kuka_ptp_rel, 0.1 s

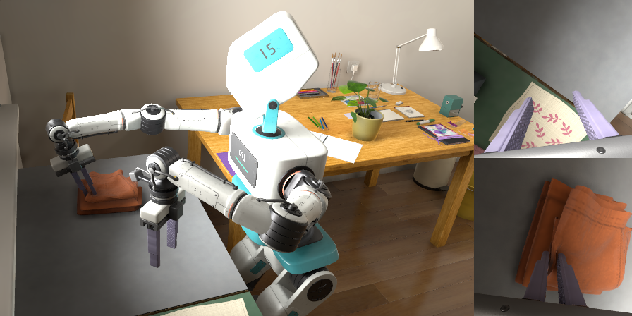R joints 95 14 -109 22 -71 106 93, 576 -286 829, -31 -3 -95, -95 -7 31, 14. L joints 118 46 -98 98 111 -99 7, 447 229 958, 0 0 -100, -71 -70 0, 69. Torso joints 234. Base. Camera 670 1104 1739, -36 -80 -49, -92 37 8

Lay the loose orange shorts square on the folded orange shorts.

R: PTP_REL {A1 0.49, A2 1.19, A3 0.09, A4 2.47, A5 0.01, A6 -0.54, A7 1.15}
R: GRIP(8.6)
L: PTP_REL {A1 -0.03, A2 0.01, A3 -0.01, A4 -0.05, A5 -0.01, A6 0.01, A7 -0.05}
